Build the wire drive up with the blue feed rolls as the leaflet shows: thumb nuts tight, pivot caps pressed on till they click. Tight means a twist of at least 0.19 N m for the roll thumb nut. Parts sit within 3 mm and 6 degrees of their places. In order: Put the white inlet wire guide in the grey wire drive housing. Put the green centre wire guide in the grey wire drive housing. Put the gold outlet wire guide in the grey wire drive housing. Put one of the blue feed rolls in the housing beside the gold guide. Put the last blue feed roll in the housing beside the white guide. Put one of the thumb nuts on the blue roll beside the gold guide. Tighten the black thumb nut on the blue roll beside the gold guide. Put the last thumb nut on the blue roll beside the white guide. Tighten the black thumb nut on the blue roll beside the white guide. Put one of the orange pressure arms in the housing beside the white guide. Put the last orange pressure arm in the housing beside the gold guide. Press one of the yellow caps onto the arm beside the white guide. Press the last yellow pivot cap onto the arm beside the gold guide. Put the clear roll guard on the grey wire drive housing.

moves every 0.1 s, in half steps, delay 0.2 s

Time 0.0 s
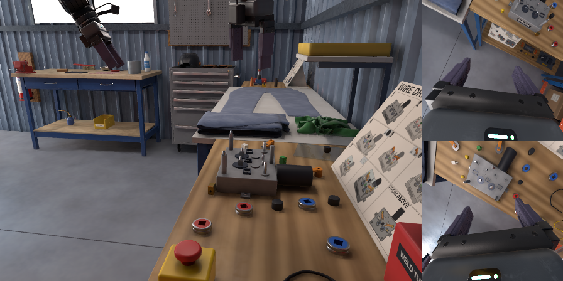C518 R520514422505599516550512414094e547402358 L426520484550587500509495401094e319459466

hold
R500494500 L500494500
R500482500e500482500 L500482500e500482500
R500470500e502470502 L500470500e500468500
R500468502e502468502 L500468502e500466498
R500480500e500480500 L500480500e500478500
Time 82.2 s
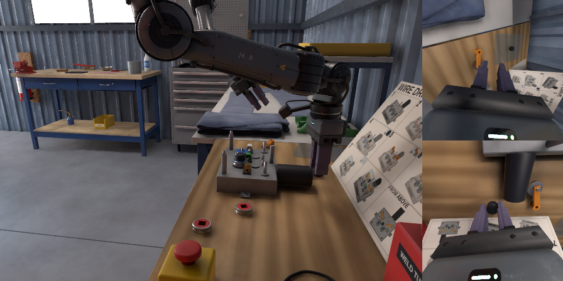C518 R559572414501600500486500599025e472499390 L544555507561579490567442454024e488463581

R434464563500420502500
R434470563500420500500
R434484563500420500500
R434500563500420502500
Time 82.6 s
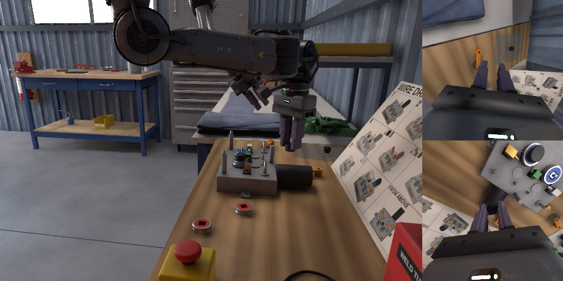C518 R544563428501600500432501573025e463500392 L544555507561579490567442454024e488463581

R436512562500422502500
R438522560500424502500
R446528553500432500500e521500487
R455528545502444500500e529498485
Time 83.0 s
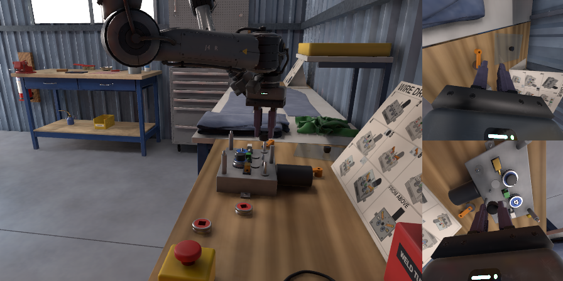C518 R530563441501600499402501522025e461501391 L544555507561579490567442454024e488463581

R470530529502462502500
R480528519502478502500
R492518509500490500500
R498506502
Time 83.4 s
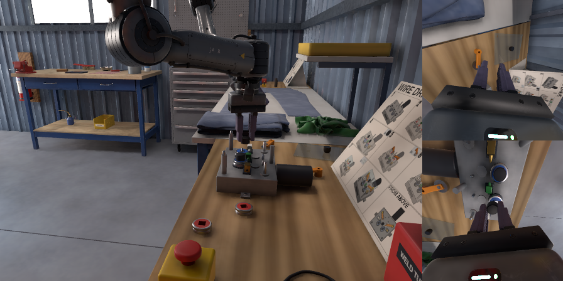C518 R521570450500600500401500485025e468500387 L544555507561579490567442454024e488463581

hold
hold
R500502500
R498504498502500500500
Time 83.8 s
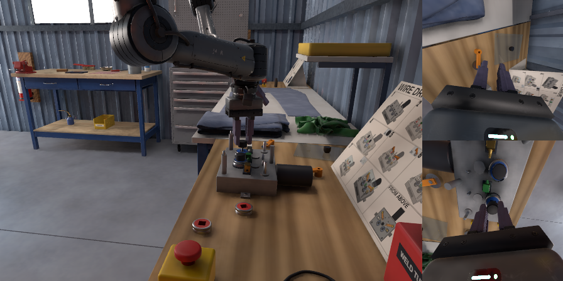C518 R521571450501600500402500482025e468500386 L544555507561579490567442454024e488463581

R498504498
R500506500
R502506502
R500506500
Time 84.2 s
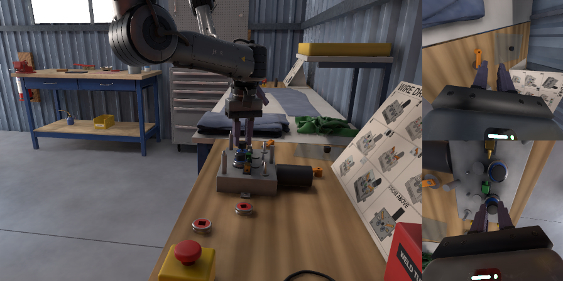C518 R520572450500600501402500482025e469500386 L544555507561579490567442454024e488463581

R498508500
R500508500500506500500
R500504500500542500500
R500502500500580500500
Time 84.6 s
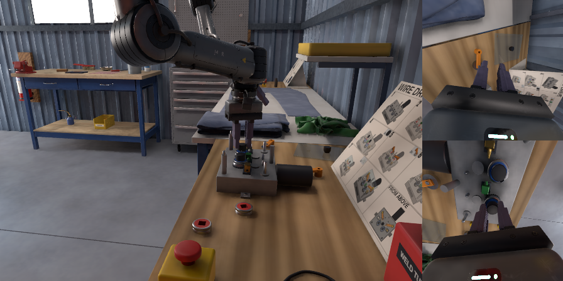C518 R520574450500600500401500483025e469500385 L544555507561579490567442454024e488463581

R500502500500596502500
R500502500500600500500
R500502500500600500500
R500502500502600502500
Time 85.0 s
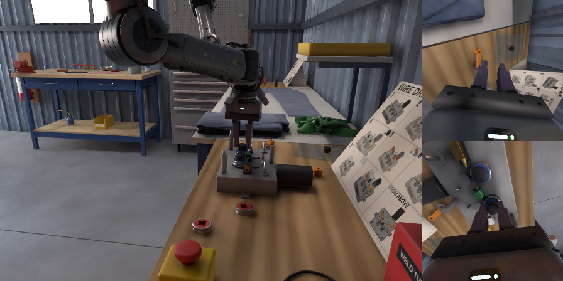C518 R520574450501600500412501548025e463501386 L544556507561579490567442454024e488463581

R500502500502600500500
R500502500500600500500
R500502500500600502500
R500502500502600500500
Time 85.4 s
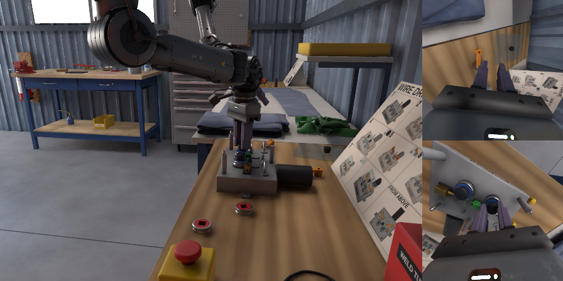C518 R520574450501600500468500595025e458501388 L544555507561579490567442454024e488463581

R500502500500600500500
R500502500500600500500
R500502500502600500500
R500502500502600500500
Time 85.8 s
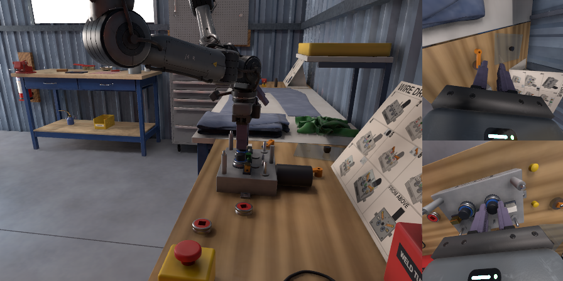C518 R520574450500600500542500591025e455501390 L544555507561579490567442454024e488463581

R500502500500600500500
R500502500500600500500
R500502500502600500500
R500502500502600500500e493498527
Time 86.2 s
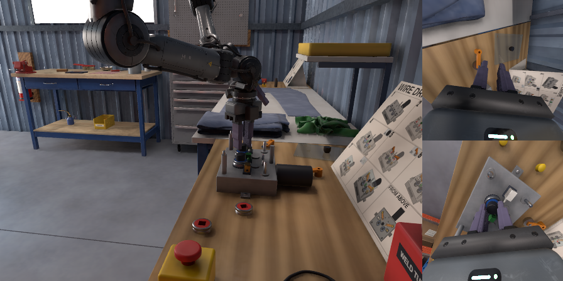C518 R520574450500600500593500538025e454501395 L544555507561579490567442454024e488463581

R500502500500600500500
R500502500500592500500
R498502500500558500500
hold
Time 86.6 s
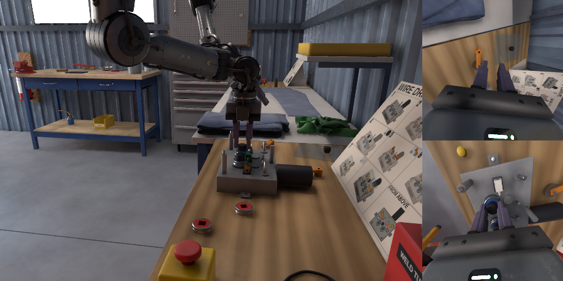C518 R520574450500600500594500466025e453500401 L544555507561579490567442454024e488463581

hold
hold
R498502500500500500514
R498502500500500500509
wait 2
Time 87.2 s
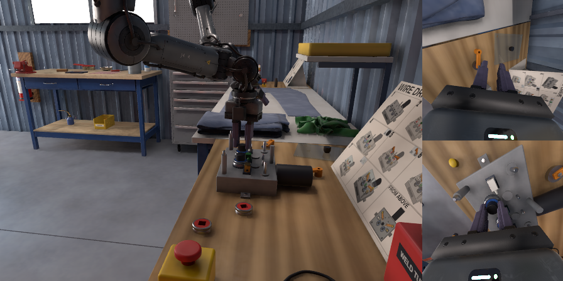C518 R520574450500600500591500458025e453500403 L544555507561579490567442454024e488463581

hold
hold
hold
hold
hold
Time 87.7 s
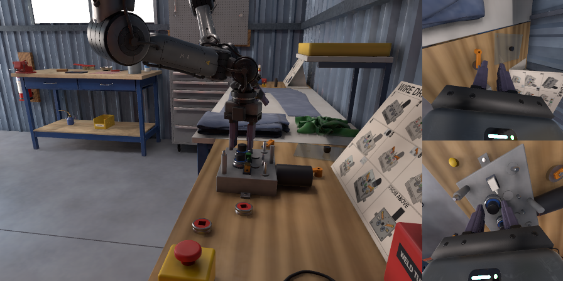C518 R520574450500600500591500458039e453500403 L544555507561579490567442454024e488463581

hold
R502500500500494500500
R502500500500456500500
R500500500500414500500
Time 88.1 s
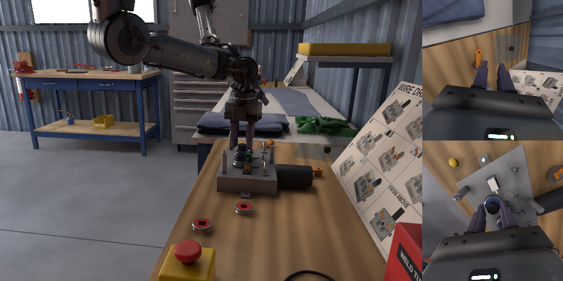C518 R520574450500600500592500460034e453500403 L544555507561579490567442454024e488463581

R500500500500398500500
R500500500502394500500
R500500500502394500500
R498500500500396500500
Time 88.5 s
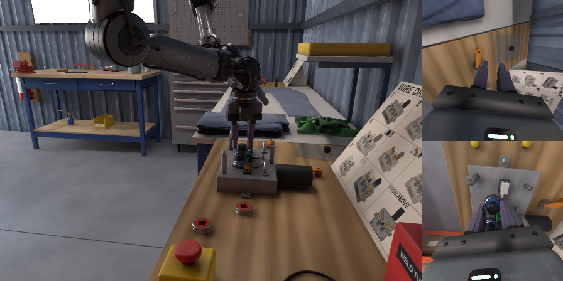C518 R521574450500600500595500530034e454501396 L544555507561579490567442454024e488463581

R500500502500396500500
R500500502502394500500
R500500500502394500500
R500500500500396500500
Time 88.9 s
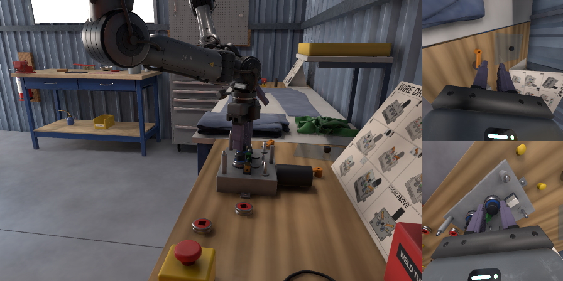C518 R520574451500600500544500590034e455501391 L544555507561579490567442454024e488463581

R500500500500396500500
R500500500500394502500
R498500500500394502500
R500500500502394500500
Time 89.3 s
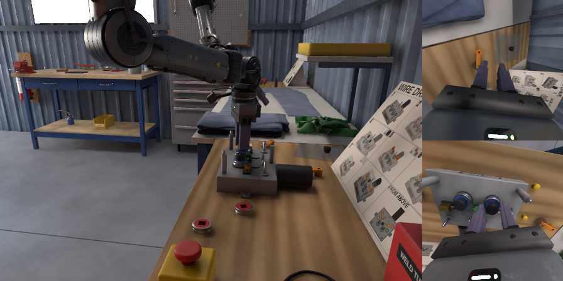C518 R520574450500600500465500594034e458501388 L544555507561579490567442454024e488463581

R500500500502396500500
R500500500500396500500e534498494
R500500500500396500500
R500500498500394500500
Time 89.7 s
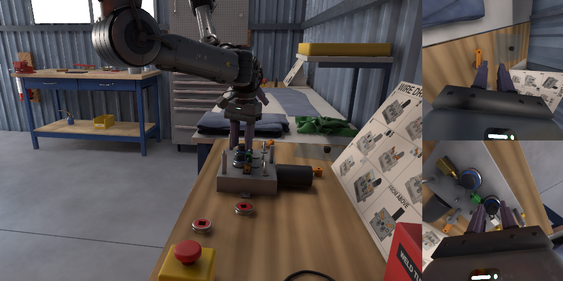C518 R520574451500600500408500539034e463501386 L544555507561579490567442454024e488463581

R500500500500394502500
R500500498500394502500
R500500500500396500500
R500500498500396500500
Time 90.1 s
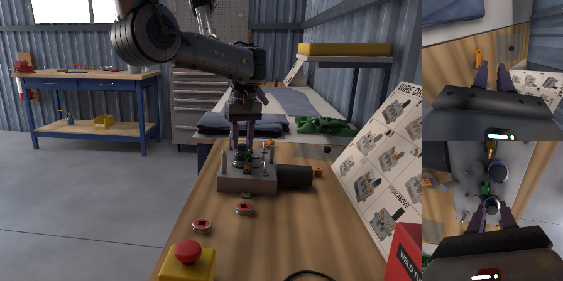C518 R520574450500600500408500460034e472499385 L544555507561579490567442454024e488463581

R502500500500396502500
R502500500500394502500
R500500500500396500500
R500500498500396500500
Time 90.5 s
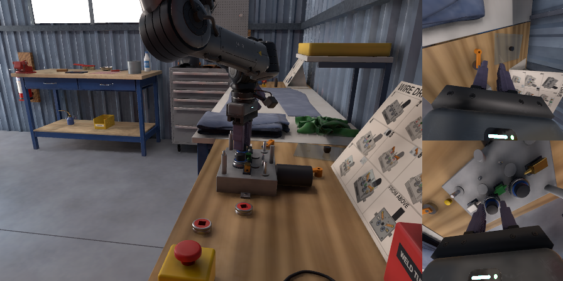C518 R520574450500600500466500406034e486495382 L544555507561579490567442454024e488463581

R500500500500394502500
R502500500500400502500
R500500500502432500500
R500500500502468500500
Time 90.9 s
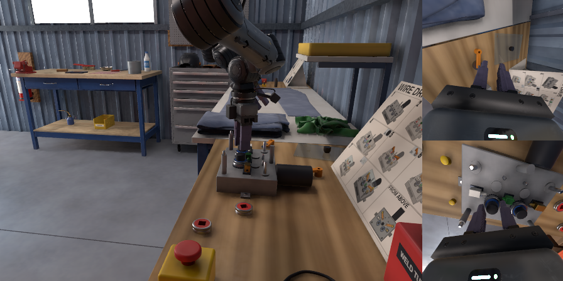C518 R520574450500600499543499410034e499489379 L544555507561579490567442454024e488463581

R498500500500488502500
hold
hold
R500500500500502500467
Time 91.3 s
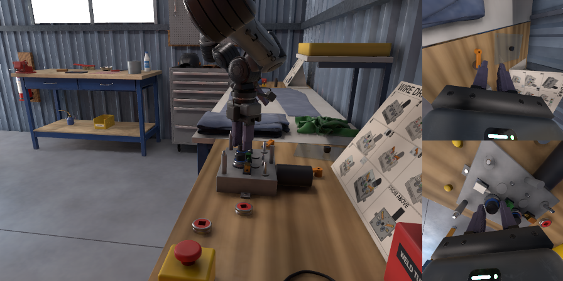C518 R520574450500600500557500418034e502487379 L544555507561579490567442454024e488463581

hold
hold
hold
hold
